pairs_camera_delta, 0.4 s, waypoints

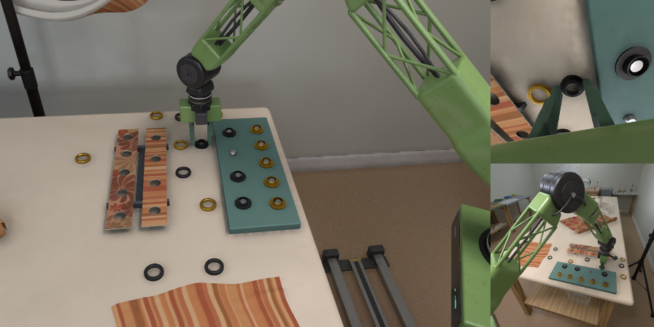R -128 -59 1316, -4 78 62, 99 -6 13, 38. Base. Camera 784, 4 -78 -62

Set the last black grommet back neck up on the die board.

position x=+1 y=+1 z=+0 rotation rx=+0.0 ry=+0.0 rz=+0.1 grip=-20 | base forward=+0 left=+0 turn_left=+0.0
